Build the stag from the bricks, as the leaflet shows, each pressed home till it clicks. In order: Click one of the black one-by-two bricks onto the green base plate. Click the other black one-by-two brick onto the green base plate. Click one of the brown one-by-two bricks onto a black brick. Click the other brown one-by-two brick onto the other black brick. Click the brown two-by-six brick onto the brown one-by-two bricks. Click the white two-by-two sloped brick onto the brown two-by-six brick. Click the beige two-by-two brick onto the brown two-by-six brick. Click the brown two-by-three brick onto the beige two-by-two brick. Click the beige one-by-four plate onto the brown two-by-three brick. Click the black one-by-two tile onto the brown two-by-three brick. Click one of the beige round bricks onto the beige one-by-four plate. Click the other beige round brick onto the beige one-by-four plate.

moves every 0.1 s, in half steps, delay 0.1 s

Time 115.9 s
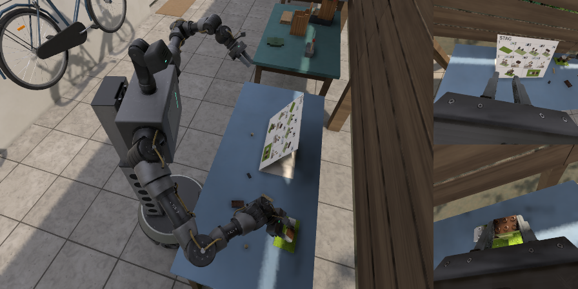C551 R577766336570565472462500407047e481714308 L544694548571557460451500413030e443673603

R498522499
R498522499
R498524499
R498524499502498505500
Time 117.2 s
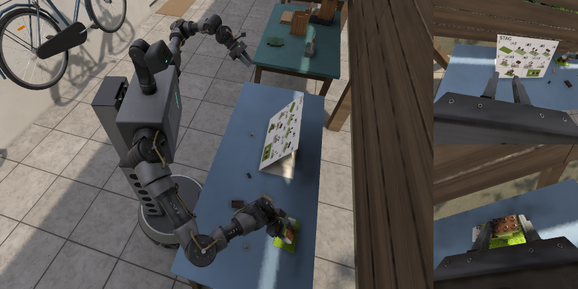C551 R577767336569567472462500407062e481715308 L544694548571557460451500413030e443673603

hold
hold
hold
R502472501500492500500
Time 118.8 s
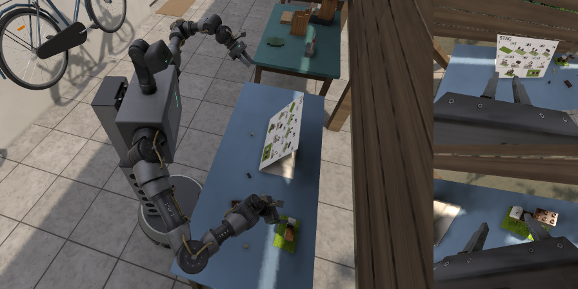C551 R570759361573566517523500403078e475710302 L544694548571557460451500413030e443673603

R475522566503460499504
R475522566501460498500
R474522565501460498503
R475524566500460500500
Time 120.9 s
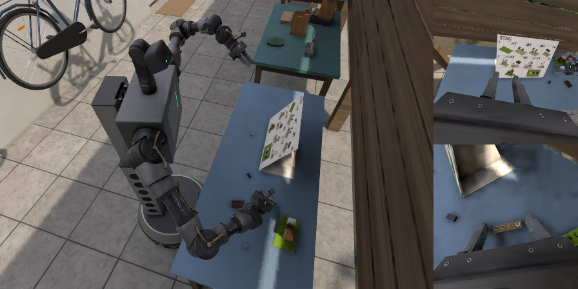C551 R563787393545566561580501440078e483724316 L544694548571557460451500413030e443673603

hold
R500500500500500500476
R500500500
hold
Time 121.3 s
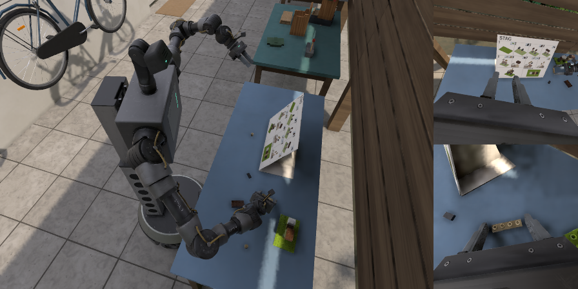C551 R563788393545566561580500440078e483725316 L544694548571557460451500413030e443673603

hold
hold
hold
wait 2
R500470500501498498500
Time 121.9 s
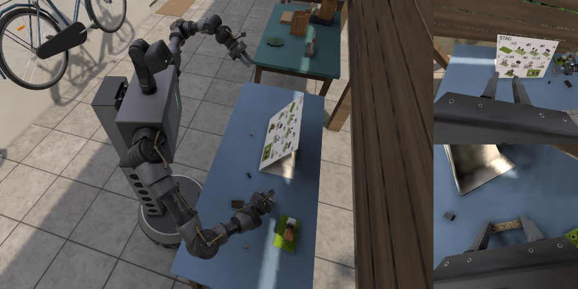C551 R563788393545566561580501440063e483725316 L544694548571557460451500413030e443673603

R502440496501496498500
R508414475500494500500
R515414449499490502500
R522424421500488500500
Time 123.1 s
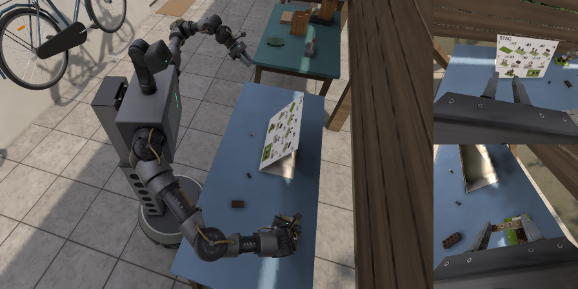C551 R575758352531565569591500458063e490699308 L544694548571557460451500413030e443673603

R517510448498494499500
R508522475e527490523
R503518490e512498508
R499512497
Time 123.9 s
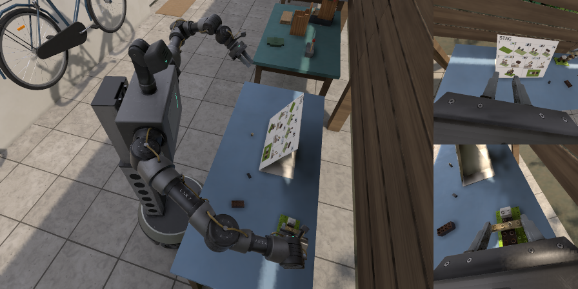C551 R578760342529565570593500462063e499693315 L544694548571557460451500413030e443673603

hold
R500502500
R500506500
R501508503
R501510503
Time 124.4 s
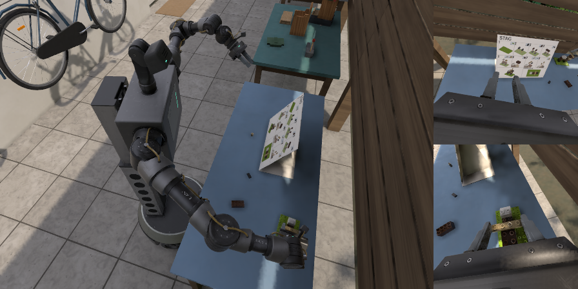C551 R578761342529565570593500462063e500694315 L544694548571557460451500413030e443673603

hold
hold
hold
R498508499
R498510499
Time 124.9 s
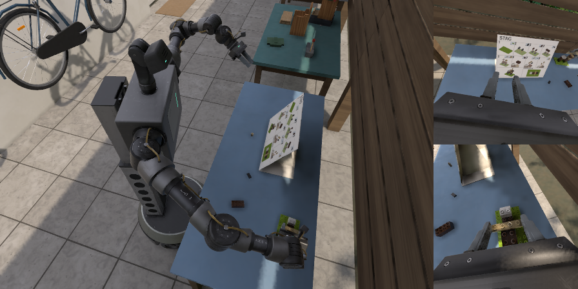C551 R578762343529565570593500462063e500694315 L544694548571557460451500413030e443673603

R498514499
R498512499
R498512499497500501500
hold
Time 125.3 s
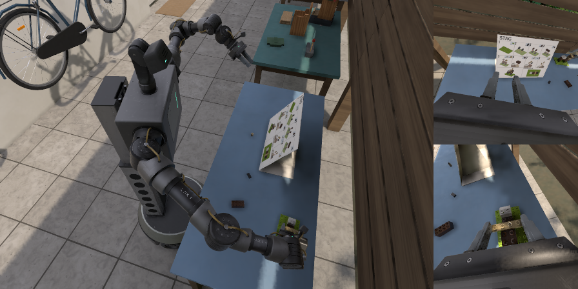C551 R578762343529565570593500462063e500694316 L544694548571557460451500413030e443673603

hold
hold
R500506500
R500502500499500502515
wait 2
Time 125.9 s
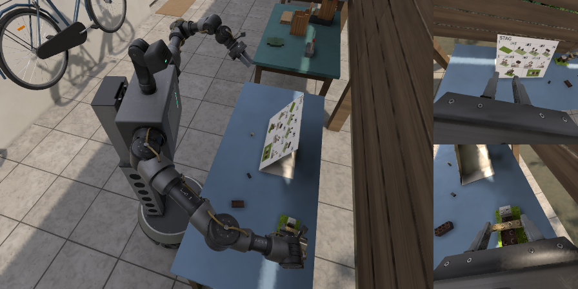C551 R578762343529565570593500462063e500694315 L544694548571557460451500413030e443673603

hold
hold
hold
hold
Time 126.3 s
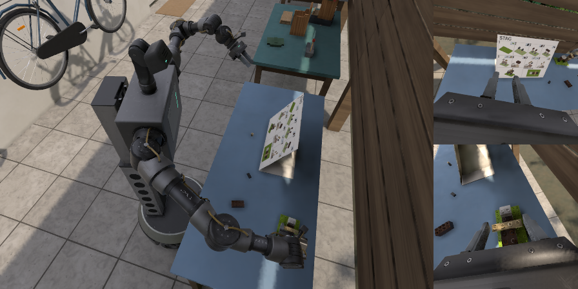C551 R578763343529566570593500462078e500694315 L544694548571557460451500413030e443673603

hold
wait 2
R496476507500502500500
R490456520500506500497
R476462546500512500500
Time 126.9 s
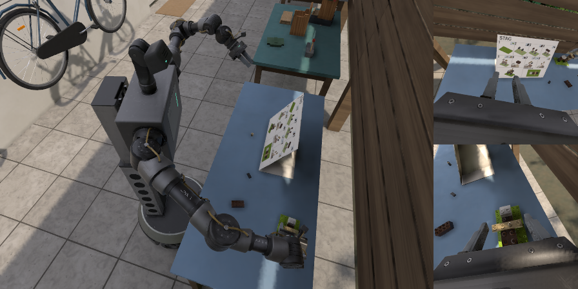C551 R578760344529566570592500461078e497693312 L545694548571557460451500413030e443673603

R465486569500518500500
R457506588500524500500
R455514598500528500495e433540464
R452522603500530500500
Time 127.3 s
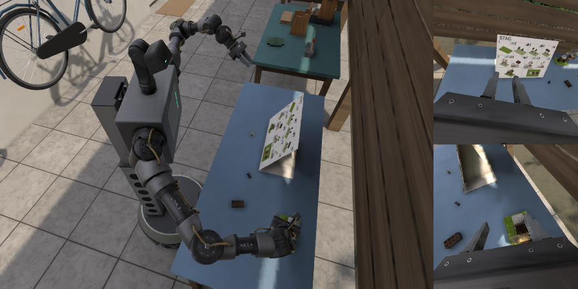C551 R572758355536567566588500452075e486699304 L544694548571557460451500413030e443673603

R451524605501530498500
R450526602503528499500
R450526602502528501495
R452526603500528500500
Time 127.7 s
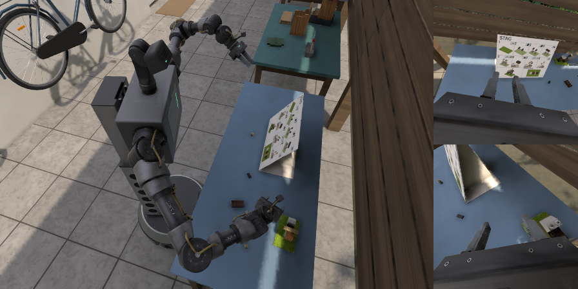C551 R563762374548567557577500436070e478706302 L544694548571557460451500413030e443673603

R452526603500530500500
R450526602500528500500
R451526601500528500496
R451526601500528500500
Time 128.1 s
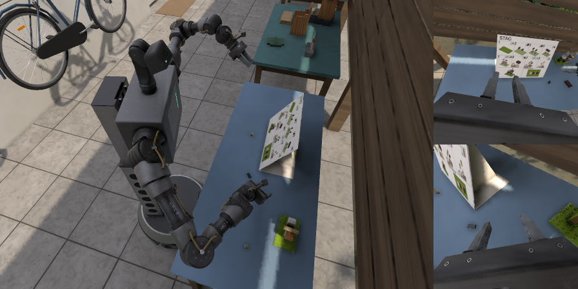C551 R552767397559567546561500421061e480720311 L544694548571557460451500413030e443673603

R451526601500530500500
R452528599500528500500
R454530595498526499497e511580593
R466534575498522499500e507558575
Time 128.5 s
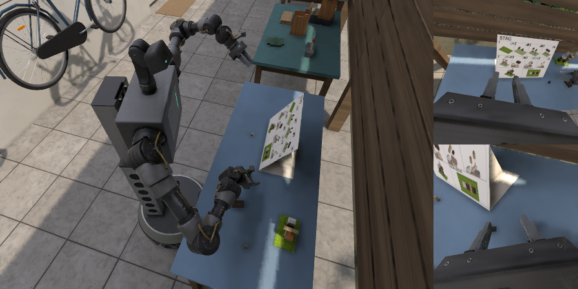C551 R544772414566567535547501412061e483732322 L544694548571557460451500413030e443673603

R484538550499514502500e509532552
R497534523499508502500e509512527
Re506502510
hold
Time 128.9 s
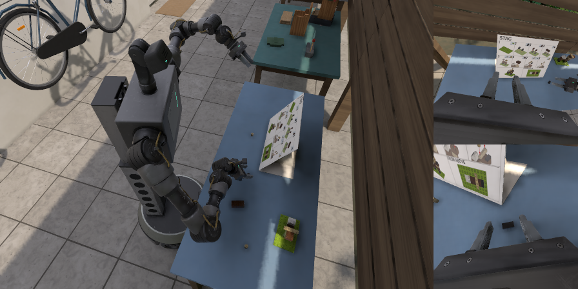C551 R540779425569567527537500407058e485740334 L544694548571557460451500413030e443673603

hold
hold
R510520503501500498496
R518538505501500498488
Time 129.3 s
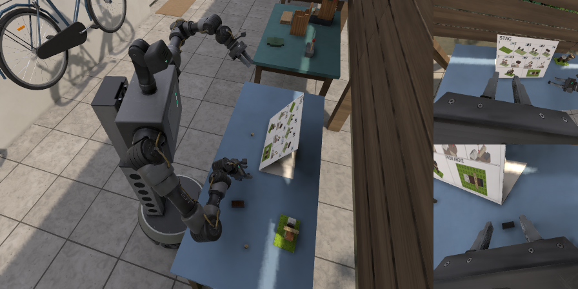C551 R540779425569567527537500407058e485739334 L544694548571557460451500413030e443673603

R516546504
R507536504
R502522501
hold
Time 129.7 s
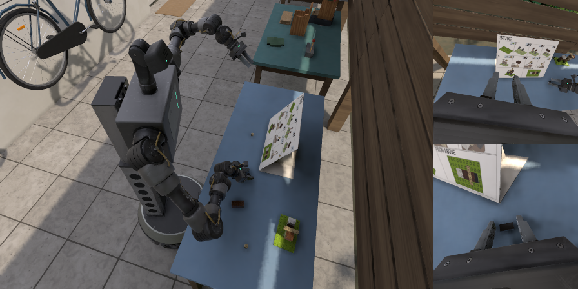C551 R543787426569567527537500407046e486740336 L544694548571557460451500413030e443673603

hold
R498500499500500500476
hold
hold
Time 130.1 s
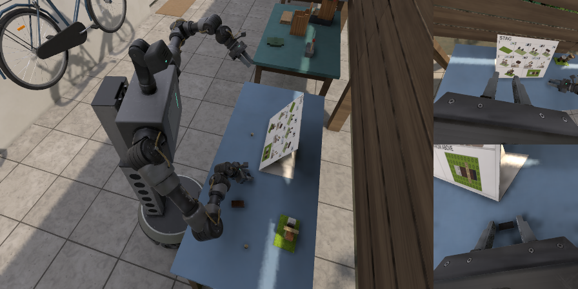C551 R543788426569567528537500407045e486740336 L544694548571557460451500413030e443673603

hold
hold
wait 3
R503472495500498500500
R508444484500494500500
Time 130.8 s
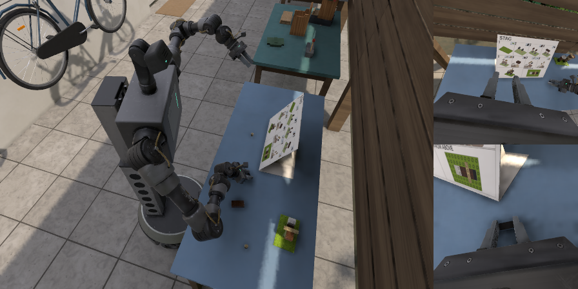C551 R542788426569567528537500407031e486740336 L544694548571557460451500413030e443673603

R519432454500488500500
R527442424500482500500
R535452401499478502500
R537458393499476502500
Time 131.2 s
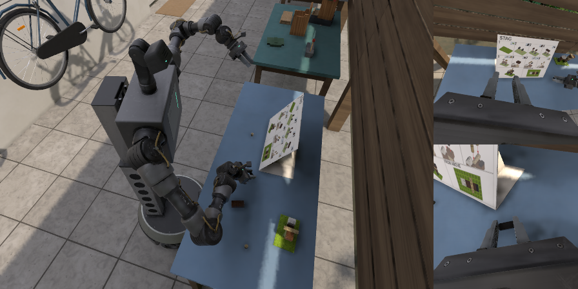C551 R546777419568566532543500410031e485734327 L544694548571557460451500413030e443673603

R539462392499476502500
R539464392499476502500
R538462394502476501500
R538462394502476501500
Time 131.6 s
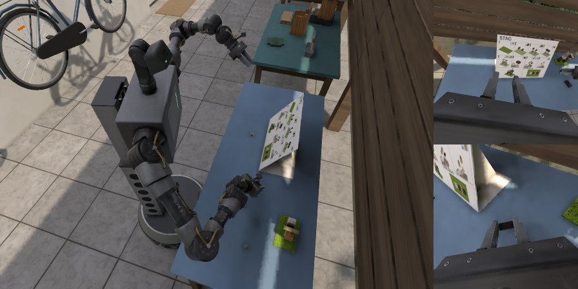C551 R553769398561567542557500418031e482719311 L544694548571557460451500413030e443673603

R539462392500476500500
R539462392500476500500
R538464394500474500500
R538464394500474500500
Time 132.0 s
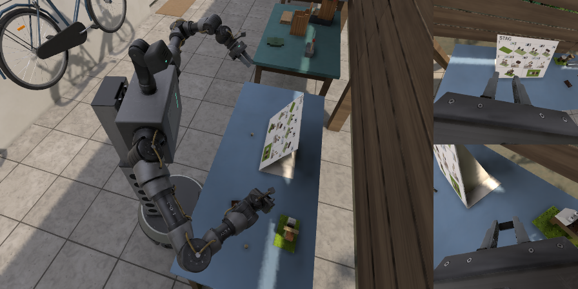C551 R561762375553567552570500429031e476705300 L544694548571557460451500413030e443673603

R538462394500476500500
R537464396500476500500
R538464394499476502500
R537468396499476502500
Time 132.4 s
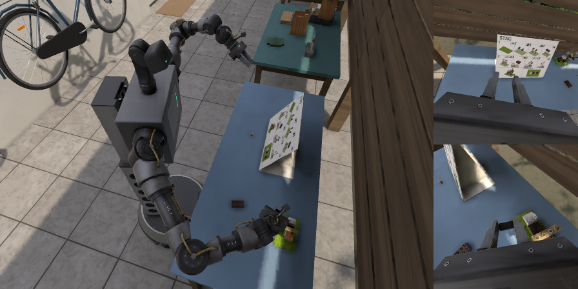C551 R568754355543567561581500442031e479697299 L544694548571557460451500413030e443673603

R533482405499474502500
R528504418500474500500e585452550
R519528445500476500500
R510546471498482499500
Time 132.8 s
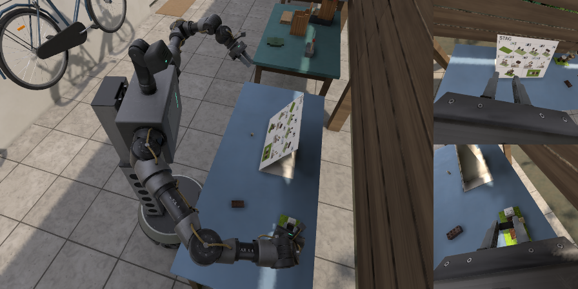C551 R574752337532566568590501456031e493688308 L544694548571557460451500413030e443673603

R501548494
R499534502497496501500
R499518502
R499510502
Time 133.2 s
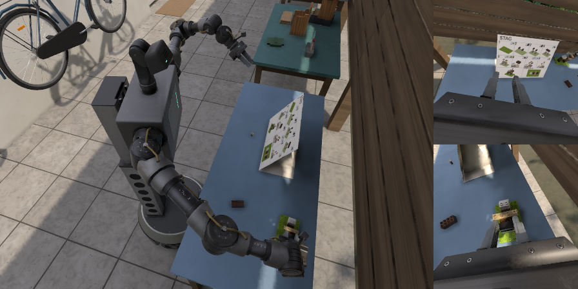C551 R575759335528567569593500462031e498690313 L544694548571557460451500413030e443673603

hold
hold
hold
hold
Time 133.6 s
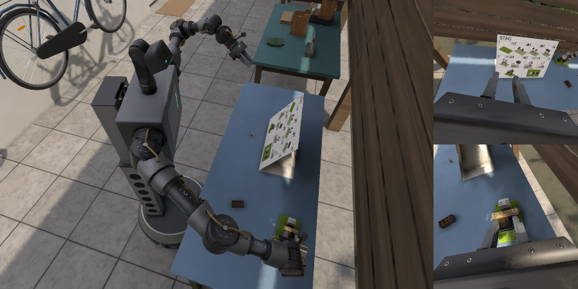C551 R575760335528567569593500462031e498691313 L544694548571557460451500413030e443673603

R498504499
R498506499
R500510500
R500508500e497500496
R500506500
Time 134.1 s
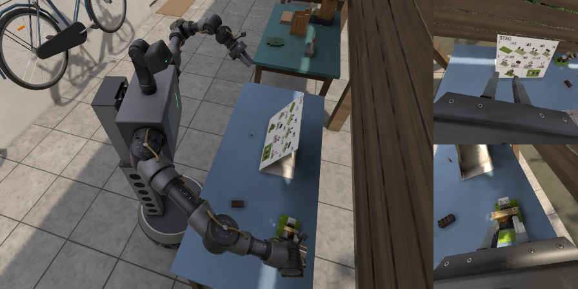C551 R575762335528567569593500462031e498691313 L544694548571557460451500413030e443673603

hold
R500504500500500500500
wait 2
R500506500
R500510500
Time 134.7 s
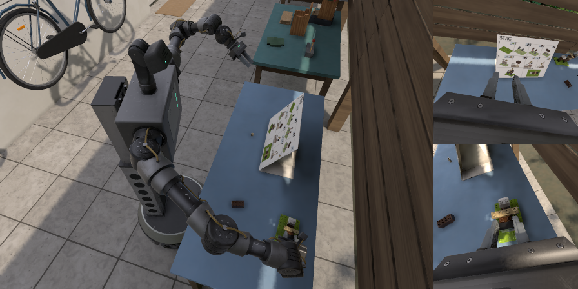C551 R575762335528567569593500462031e498691313 L544694548571557460451500413030e443673603

hold
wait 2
R500504500
R500502500500500500515
hold
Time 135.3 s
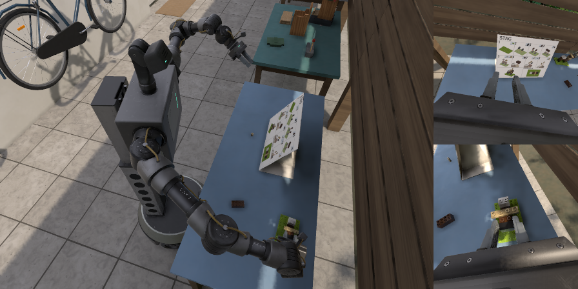C551 R575762335528567569593500462031e498691313 L544694548571557460451500413030e443673603

hold
hold
hold
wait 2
R492474498
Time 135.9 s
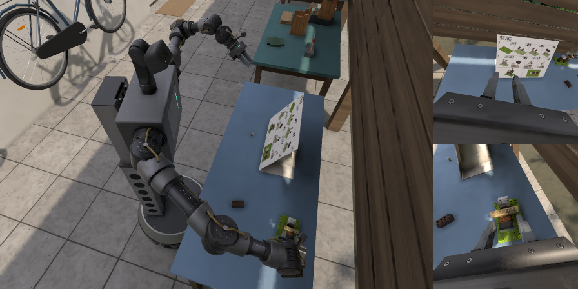C551 R575763335528567569593500462046e498691313 L544694548571557460451500413030e443673603

R479456496500502500500
R449464490501504498500
R416490484503508499497
R396512479504510500500
